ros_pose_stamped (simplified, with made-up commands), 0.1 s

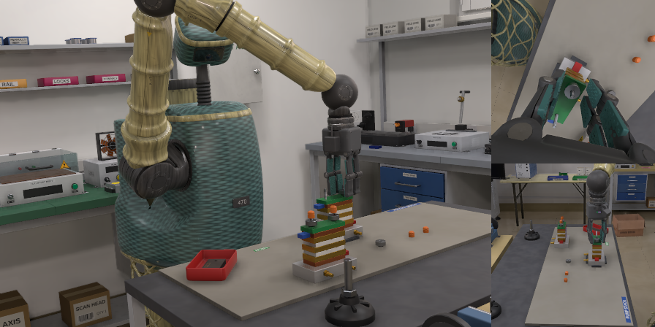R 547 54 132, 0 0 -100, 99 12 0, 37. Camera 1482 -972 410, -78 61 -15, 62 78 -6
pose: {position: {x: 0.5474, y: 0.0535, z: 0.1319}, orientation: {x: -0.665, y: -0.747, z: -0.002, w: 0.001}}
gripper: {position: 0.0372}

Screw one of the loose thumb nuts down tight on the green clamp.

pose: {position: {x: 0.5470, y: 0.0531, z: 0.1313}, orientation: {x: -0.488, y: -0.873, z: -0.002, w: 0.001}}
